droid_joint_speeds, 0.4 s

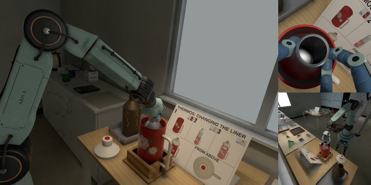R joints 34 7 114 69 28 2, 505 -225 297, 70 -1 -72, -1 -100 0, 25, tips 0 -50 146, 7 3 145, -1 5 142. Torso joints 228. Camera -229 -529 700, 82 46 -35, 52 -85 7

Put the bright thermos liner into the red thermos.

[0.00, 0.00, 0.00, 0.00, 0.00, 0.00, 0.60, 0.000, -0.164, 0.010, 0.078, 0.067, 0.052, -0.092, 0.036, 0.061, 0.000]
